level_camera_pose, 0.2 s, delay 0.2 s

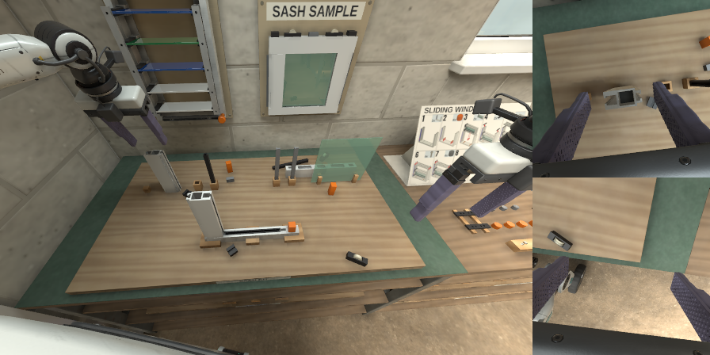R 389 338 227, 0 100 0, 100 0 7, 128. L -351 323 468, -2 96 29, 100 0 7, 78. Base. Head 10 46. Camera 568, 0 72 70, 100 0 0
R597584307500600500600500507128 L412581367498596529600500507078 B500500500 E500500

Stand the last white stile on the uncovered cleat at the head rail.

L413588367498596529600500507078 E499500
